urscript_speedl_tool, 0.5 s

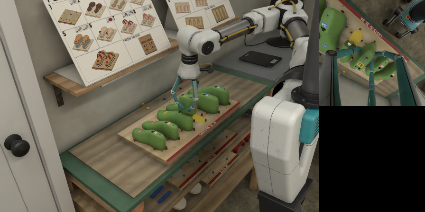R 82 649 1029, -3 100 3, -54 1 -84, 35, tips 0 -44 199, 9 8 198, -14 8 198. Base. Camera 785, -3 53 85, 100 5 0

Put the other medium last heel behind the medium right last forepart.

speedl(in_tool([0.019, -0.105, 0.025, 0.00, -0.02, -0.02]), a=5)
rq_move(226)
set_thumb([0.000, 0.000, 0.000])
set_index([0.000, 0.000, 0.000])
set_middle([0.000, 0.000, 0.000])
set_base([0.000, 0.000, 0.000])
